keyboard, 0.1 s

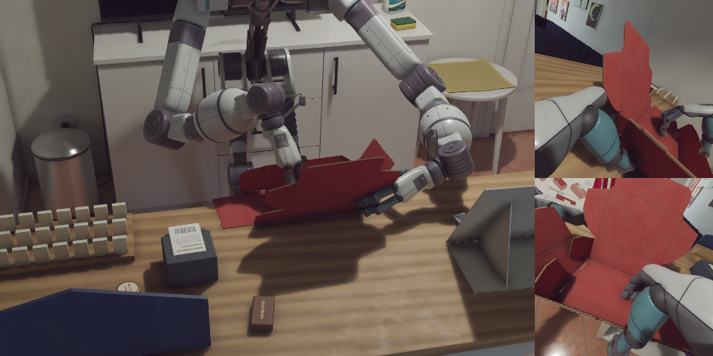R 73 1091 1681, 17 97 15, 18 12 -98, 88, tips 21 -3 153, 30 101 155, 7 109 153. L 270 1078 1596, -81 51 30, 37 5 93, 84, tips 19 -8 154, 30 -112 156, 6 -113 155. Base. Camera 1902, 0 54 84, 100 0 0

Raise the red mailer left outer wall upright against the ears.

R> f1 s1 i1 x15 thumb 0 15 2 index 0 -5 0 middle 0 7 0 L> a2 r1 w6 l2 z3 thumb 0 1 0 index 0 -1 0
